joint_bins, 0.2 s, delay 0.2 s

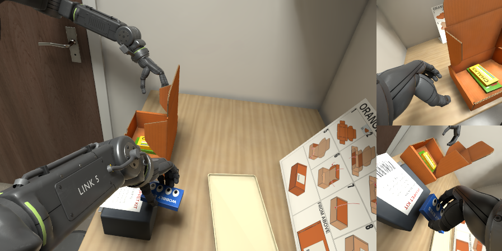R joints 77 64 -112 121 37 -31 15, 445 -189 969, 27 -15 -95, 45 89 -1, 44, tips 13 12 104, 17 69 105, 3 69 105, -10 62 102, -23 64 92. L joints 30 66 -51 104 80 -36 15, 479 241 970, -12 -40 -91, -96 29 0, 46, tips 13 -10 104, 17 -68 105, 3 -69 105, -10 -69 102, -24 -70 92. Torso joints 859. Base. Camera 394 -565 1442, 21 77 -60, 97 -21 7

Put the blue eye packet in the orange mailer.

112 109 134 141 108 98 150 95 128 128 128 128 128 128 128 128 128 128 128 128 128 128 128 128 128 128 128 128 128 128 145 128 128 128 128 128 128 128 128 128 128 128 128 128 128 128 128 128 128 128
